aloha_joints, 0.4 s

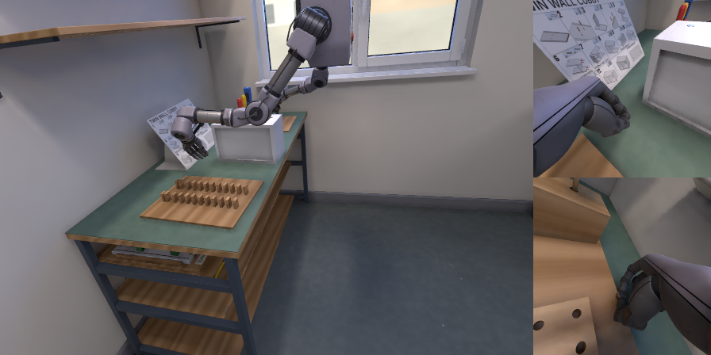R joints 4 34 64 9 -42 44, 441 -625 813, 0 0 -100, 71 -70 0, 2, tips 15 33 108, 22 56 110, 5 44 69, -11 40 61, -27 37 55. L joints 32 10 64 50 -88 -31, 555 220 902, -37 -34 -87, -77 63 9, 0, tips 15 -41 124, 21 -51 126, 5 -50 125, -11 -51 122, -29 -52 110. Torso joints 559. Base. Camera -121 1349 1417, 29 -83 -47, -96 -27 -11
[0.556, 0.180, 1.119, 0.870, -1.535, -0.534, 0.00, 0.015, -0.041, 0.124, 0.021, -0.051, 0.126, 0.005, -0.050, 0.125, -0.011, -0.051, 0.122, -0.029, -0.052, 0.110, 0.070, 0.591, 1.115, 0.162, -0.741, 0.775, 0.03, 0.015, 0.033, 0.108, 0.022, 0.056, 0.110, 0.005, 0.044, 0.069, -0.011, 0.040, 0.061, -0.027, 0.037, 0.055, 0.559, 0.000, 0.000, 0.000]

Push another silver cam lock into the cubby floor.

[0.556, 0.180, 1.119, 0.869, -1.535, -0.534, 0.00, 0.015, -0.044, 0.123, 0.021, -0.048, 0.125, 0.005, -0.049, 0.124, -0.012, -0.052, 0.122, -0.029, -0.052, 0.110, 0.065, 0.596, 1.128, 0.166, -0.751, 0.778, 0.00, 0.016, 0.036, 0.107, 0.022, 0.053, 0.108, 0.005, 0.044, 0.065, -0.011, 0.041, 0.058, -0.027, 0.038, 0.053, 0.559, 0.000, 0.000, 0.000]
